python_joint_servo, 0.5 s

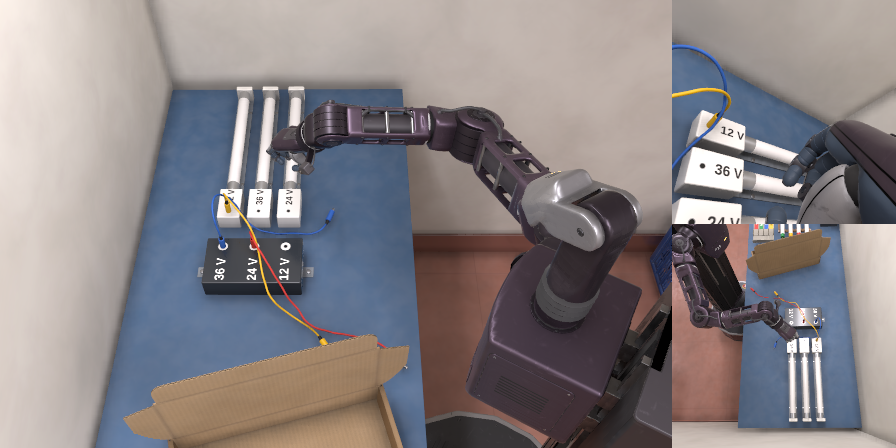R joints 69 44 -64 87 47 -70 39, 622 -223 170, 3 -6 -100, 100 0 4, 10, tips 14 24 91, 15 56 92, 5 37 62, -8 33 56, -18 33 50. Torso joints 654. Base. Camera 74 487 1211, 31 -50 -81, -86 -51 -1
arm.servo_j([1.198, 0.776, -1.116, 1.516, 0.829, -1.229, 0.683])
arm.gripper.move(0.010)
arm.move_thumb(0.014, 0.024, 0.091)
arm.move_index(0.015, 0.056, 0.092)
arm.move_middle(0.005, 0.037, 0.062)
arm.move_ring(-0.008, 0.033, 0.056)
arm.move_little(-0.018, 0.033, 0.050)
torso.move(0.654)
base.move(0.000, 0.000, 0.000)

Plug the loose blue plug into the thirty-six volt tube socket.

arm.servo_j([1.091, 0.872, -1.351, 1.766, 0.429, -1.228, 0.578])
arm.move_thumb(0.014, 0.023, 0.091)
arm.move_index(0.014, 0.056, 0.092)
arm.move_middle(0.005, 0.036, 0.062)
arm.move_ring(-0.008, 0.033, 0.055)
arm.move_little(-0.018, 0.033, 0.049)
torso.move(0.655)
